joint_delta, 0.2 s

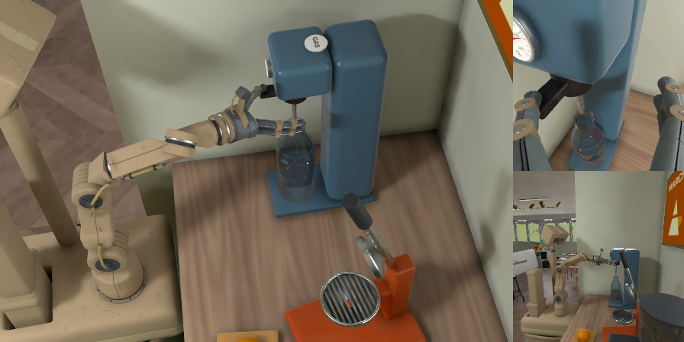R joints 5 -3 72 28 54 35, 459 75 388, 88 41 -24, 42 -91 0, 106, tips 0 -63 122, 10 62 123, -10 61 123. Torso joints 473. Camera 307 -906 1540, 6 59 -81, 98 -17 -5

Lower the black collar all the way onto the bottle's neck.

R500479581557448455500t500500500i500500500m500500500
